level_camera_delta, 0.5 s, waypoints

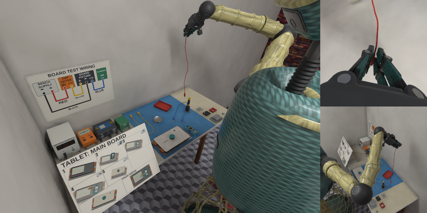R 192 245 1201, -29 65 71, -96 -17 -24, 11. Base. Camera 853, 3 59 81, 100 -4 0

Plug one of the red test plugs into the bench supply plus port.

R499499497500500500489 B500500500
